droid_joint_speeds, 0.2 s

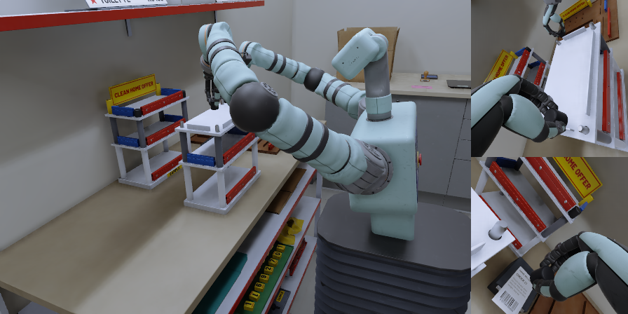R joints 99 60 -53 82 106 -103 69, 626 -210 1154, 1 -1 -100, 100 10 1, 16, tips 13 24 104, 18 52 105, 3 52 105. L joints 136 74 -88 96 145 -82 32, 485 135 1247, 0 0 -100, -71 71 0, 15, tips 12 -26 104, 17 -53 105, 3 -54 105. Torso joints 211. Base. Camera -2 993 1507, 41 -82 -40, -90 -43 -5

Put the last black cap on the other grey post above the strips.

[0.10, 0.33, 0.15, 0.64, 0.54, -0.17, 0.01, 0.99, 0.003, 0.021, -0.004, -0.001, -0.008, -0.003, 0.004, -0.006, -0.003, -0.06, 0.05, 0.00, 0.12, -0.10, 0.11, 0.00, 0.99, 0.000, 0.000, 0.000, 0.000, 0.000, 0.000, 0.000, 0.000, 0.000, 0.000, 0.000, 0.000, 0.00]
